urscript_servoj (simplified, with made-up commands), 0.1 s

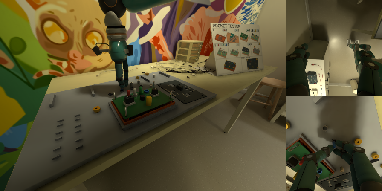R joints 102 59 -83 98 -92 77 -88, 521 -164 48, 0 -1 -100, 87 -50 0, 0, tips 0 -9 145, 12 11 148, -12 5 145. L joints 67 131 -28 95 -55 104 -85, 338 506 386, 0 0 -100, 0 -100 0, 126, tips 0 75 145, 12 -74 147, -12 -74 147. Torso joints 399. Base. Head -31 31. Camera 175 -47 208, 73 -44 -51, -52 -86 0
right: servoj([1.7746, 1.0298, -1.4508, 1.7108, -1.6010, 1.3363, -1.5412])
right: rq_move(255)
right: set_thumb([0.000, -0.009, 0.145])
right: set_index([0.012, 0.011, 0.148])
right: set_middle([-0.012, 0.005, 0.145])
left: servoj([1.1698, 2.2812, -0.4941, 1.6618, -0.9553, 1.8217, -1.4837])
left: rq_move(0)
left: set_thumb([0.000, 0.075, 0.145])
left: set_index([0.012, -0.074, 0.147])
left: set_middle([-0.012, -0.074, 0.147])
set_torso([0.399])
set_base([0.000, 0.000, 0.0000])
set_head([-0.5442, 0.5402])

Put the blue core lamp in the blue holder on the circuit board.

right: servoj([1.7993, 1.0693, -1.4328, 1.7642, -1.5760, 1.3670, -1.4900])
right: set_thumb([0.000, -0.005, 0.144])
right: set_index([0.012, 0.004, 0.145])
right: set_middle([-0.012, 0.005, 0.146])
left: servoj([1.1709, 2.2824, -0.4953, 1.6628, -0.9547, 1.8212, -1.4838])
set_head([-0.5418, 0.5398])
